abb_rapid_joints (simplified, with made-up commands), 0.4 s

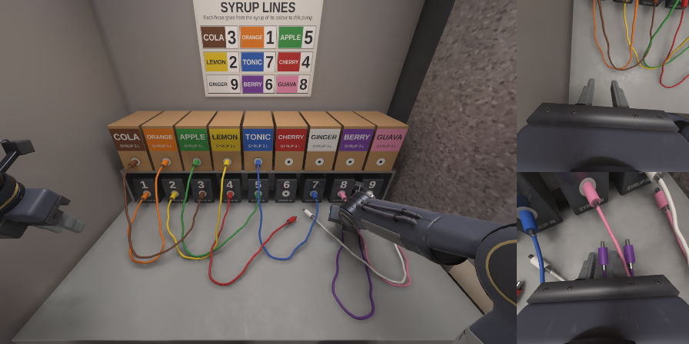R joints -23 18 -25 104 -52 29 55, 558 -296 17, 60 -23 -77, -35 -94 0, 27. L joints -29 -21 -23 87 -28 86 -4, 342 387 217, 43 0 -90, 0 -100 0, 30. Torso joints 338. Base. Head 0 31. Camera 62 1 515, 86 0 -52, 0 -100 0
T_ROB_R: MoveAbsJ [-23.0,17.9,-25.5,104.2,-51.7,28.6,54.7], v10, fine, tool0;
T_ROB_R: g_MoveTo 27.4;
T_ROB_L: MoveAbsJ [-28.8,-20.7,-23.5,87.4,-28.3,86.0,-4.1], v10, fine, tool0;
T_ROB_L: g_MoveTo 30.0;
Set_torso [338.1];
Set_base [0.0,0.0,0.0];
Set_head [0.0,31.0];

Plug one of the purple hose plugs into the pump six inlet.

T_ROB_R: MoveAbsJ [-22.9,18.0,-25.5,104.1,-51.6,28.5,54.6], v10, fine, tool0;
T_ROB_R: g_MoveTo 0.4;
Set_base [0.2,-0.1,0.0];
Set_head [0.0,31.2];
